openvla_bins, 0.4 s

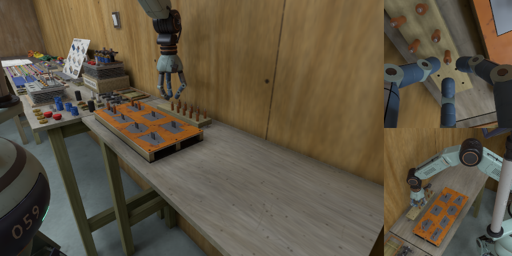R -78 -125 845, 2 91 42, -97 -8 23, 23, tips 0 -19 146, 17 10 146, -17 10 147. Base. Camera 289, -2 -91 -42

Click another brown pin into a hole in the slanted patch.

128 137 132 128 128 128 41 128 128 128 128 128 128 128 128 128 128 128 128
